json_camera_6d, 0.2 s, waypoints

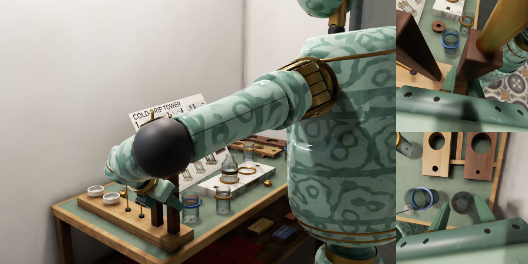R 435 9 1671, -31 87 38, 34 -27 90, 54. L -61 182 1026, 47 53 71, 75 18 -63, 23. Base. Camera 564, -2 -96 -27
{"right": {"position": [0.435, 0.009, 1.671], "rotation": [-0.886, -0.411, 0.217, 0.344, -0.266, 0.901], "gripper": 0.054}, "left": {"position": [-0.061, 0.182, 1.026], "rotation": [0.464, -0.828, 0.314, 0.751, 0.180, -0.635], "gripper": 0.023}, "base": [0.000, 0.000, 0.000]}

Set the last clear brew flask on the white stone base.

{"right": {"position": [0.435, 0.009, 1.671], "rotation": [-0.886, -0.411, 0.217, 0.344, -0.266, 0.900], "gripper": 0.054}, "left": {"position": [-0.061, 0.184, 1.026], "rotation": [0.463, -0.828, 0.316, 0.751, 0.178, -0.636], "gripper": 0.000}, "base": [0.000, 0.000, -0.001]}
